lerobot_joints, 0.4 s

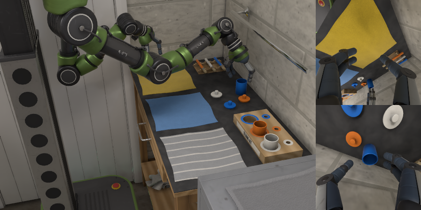R joints -22 44 65 -37 -87 -101, 743 -16 896, 20 12 -97, -54 84 0, 71, tips 0 -45 145, 12 43 147, -12 43 147. L joints -4 -15 147 -28 -81 -140, 428 253 919, 34 0 -94, 72 64 26, 54, tips 0 36 146, 12 -35 146, -12 -35 146. Torso joints 543. Base. Camera 112 -1330 1649, 17 83 -53, 97 -22 -5
{"right_j1.pos": -22.2, "right_j2.pos": 44.0, "right_j3.pos": 64.6, "right_j4.pos": -37.0, "right_j5.pos": -87.3, "right_j6.pos": -101.0, "right_grip.pos": 56, "right_thumb_x.pos": 0.0, "right_thumb_y.pos": -44.7, "right_thumb_z.pos": 145.1, "right_index_x.pos": 11.5, "right_index_y.pos": 43.1, "right_index_z.pos": 146.5, "right_middle_x.pos": -11.5, "right_middle_y.pos": 43.1, "right_middle_z.pos": 146.8, "left_j1.pos": -4.0, "left_j2.pos": -15.5, "left_j3.pos": 146.7, "left_j4.pos": -28.0, "left_j5.pos": -80.7, "left_j6.pos": -139.8, "left_grip.pos": 43, "left_thumb_x.pos": 0.0, "left_thumb_y.pos": 36.1, "left_thumb_z.pos": 145.7, "left_index_x.pos": 11.5, "left_index_y.pos": -34.8, "left_index_z.pos": 146.5, "left_middle_x.pos": -11.5, "left_middle_y.pos": -34.8, "left_middle_z.pos": 146.5, "t1.pos": 543.2, "forward.pos": 0.0, "left.pos": 0.0, "turn_left.pos": 0.0}

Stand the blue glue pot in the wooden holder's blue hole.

{"right_j1.pos": -22.9, "right_j2.pos": 46.1, "right_j3.pos": 53.9, "right_j4.pos": -37.7, "right_j5.pos": -80.7, "right_j6.pos": -95.1, "right_grip.pos": 56, "right_thumb_x.pos": 0.0, "right_thumb_y.pos": -44.9, "right_thumb_z.pos": 145.1, "right_index_x.pos": 11.5, "right_index_y.pos": 43.4, "right_index_z.pos": 146.5, "right_middle_x.pos": -11.5, "right_middle_y.pos": 43.0, "right_middle_z.pos": 146.7, "left_j1.pos": -3.9, "left_j2.pos": -15.5, "left_j3.pos": 146.8, "left_j4.pos": -27.9, "left_j5.pos": -80.7, "left_j6.pos": -139.8, "left_grip.pos": 43, "left_thumb_x.pos": 0.0, "left_thumb_y.pos": 36.5, "left_thumb_z.pos": 144.9, "left_index_x.pos": 11.5, "left_index_y.pos": -35.2, "left_index_z.pos": 146.3, "left_middle_x.pos": -11.5, "left_middle_y.pos": -35.2, "left_middle_z.pos": 146.3, "t1.pos": 543.2, "forward.pos": 0.0, "left.pos": 0.0, "turn_left.pos": 0.0}
